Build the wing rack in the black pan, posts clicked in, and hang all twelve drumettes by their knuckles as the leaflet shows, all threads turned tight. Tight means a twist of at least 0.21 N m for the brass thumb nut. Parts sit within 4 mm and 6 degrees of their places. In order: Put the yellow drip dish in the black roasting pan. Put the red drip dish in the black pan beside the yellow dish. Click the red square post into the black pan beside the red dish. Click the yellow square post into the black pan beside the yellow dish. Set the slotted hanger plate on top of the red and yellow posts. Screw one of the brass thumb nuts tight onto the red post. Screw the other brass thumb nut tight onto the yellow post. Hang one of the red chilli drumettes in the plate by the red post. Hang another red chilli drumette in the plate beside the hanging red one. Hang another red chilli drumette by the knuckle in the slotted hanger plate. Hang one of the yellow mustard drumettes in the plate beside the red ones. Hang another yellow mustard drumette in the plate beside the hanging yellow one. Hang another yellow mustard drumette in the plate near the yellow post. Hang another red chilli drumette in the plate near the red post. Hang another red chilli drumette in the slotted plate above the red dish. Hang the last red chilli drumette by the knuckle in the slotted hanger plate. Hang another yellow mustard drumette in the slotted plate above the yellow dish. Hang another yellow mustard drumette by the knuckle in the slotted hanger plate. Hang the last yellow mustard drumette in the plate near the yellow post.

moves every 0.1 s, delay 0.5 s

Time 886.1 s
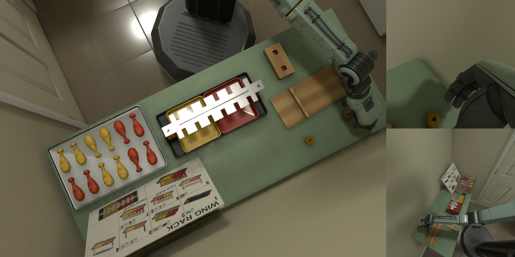C583 R632783295499600500567501425050t520522649i531591650m508591650r487548580e548704373

R500513500t500506500i500496500m500495500
R500519499m500495500
R500522499t500505500i500496500m500495500
R499520499t500504500i500496500m500495500
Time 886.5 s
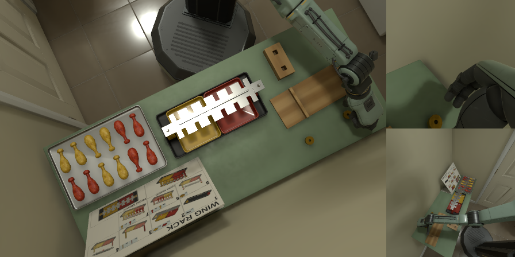C583 R632783295500600500567500426050t520522649i531591650m508591650r487548580e549703373

R499515500t500504500i500496500m500495500
R500508501t500504500i500496500m500495500
R500503501t500505500i500496500m500495500
Rt500505500i500496500m500495500
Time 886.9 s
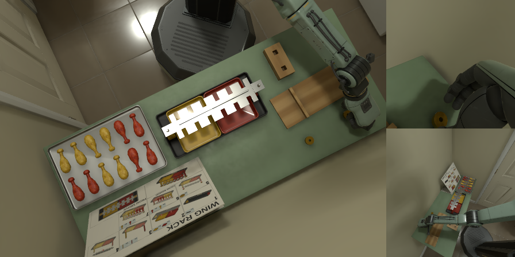C583 R633789295500600500567500426040t520527649i531587650m508586650r487548580e551701371

Rt500505500i500496500m500495500
Rt499500500i500496501m499500500
R500500500i500496500m500501499
Ri500495500
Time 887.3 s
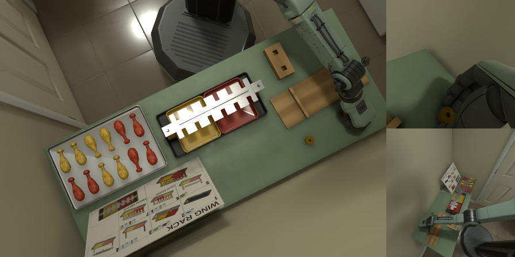C583 R633795295500600500567500426030t520532649i531582650m508579650r487548580e554697367

Rt501507498i500499499m500497499r500500499
R500498500t501511497i500498499m500495499r500500497
R500494500t501508499i500500499m500497500r500500496
R500488500i499497499m500496499r500500496
